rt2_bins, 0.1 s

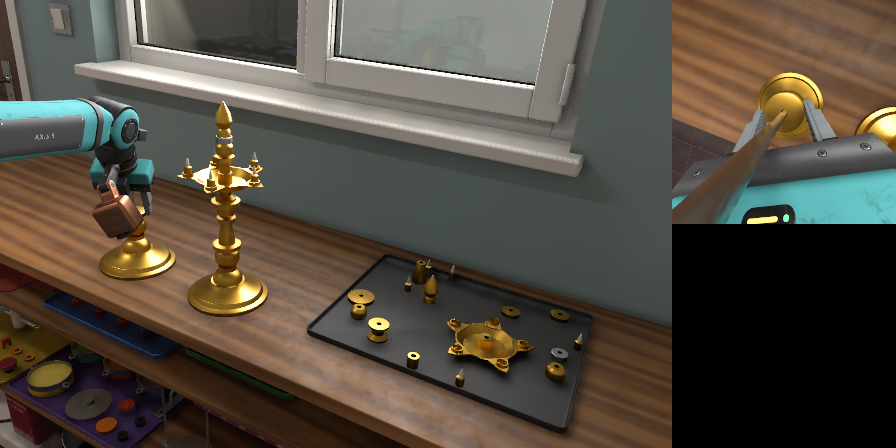R 543 -34 131, 40 8 -92, 18 -98 -1, 53. Base. Camera -473 -572 622, 90 9 -42, 13 -99 6

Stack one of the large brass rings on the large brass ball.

0 128 128 128 128 128 128 155 128 128 128
